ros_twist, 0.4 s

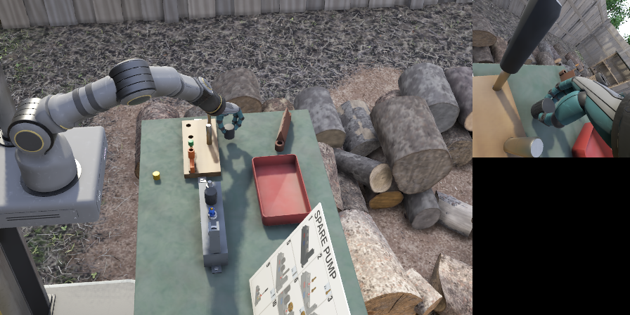R 523 271 55, 0 0 -100, 87 49 0, 25, tips 12 20 104, 20 58 105, 5 57 105. Base. Camera 453 -1074 1194, 5 73 -68, 100 -8 -1

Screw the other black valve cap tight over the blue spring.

twist: {linear: {x: -0.033, y: -0.163, z: 0.088}, angular: {x: 0.00, y: 0.01, z: -0.37}}
gripper: {position: 0.010}
thumb: {thumb_x: 0.000, thumb_y: 0.000, thumb_z: 0.000}
index: {index_x: 0.000, index_y: 0.000, index_z: 0.000}
middle: {middle_x: 0.000, middle_y: 0.000, middle_z: 0.000}
cmd_vel: {linear: {x: 0.000, y: 0.000}, angular: {z: 0.000}}
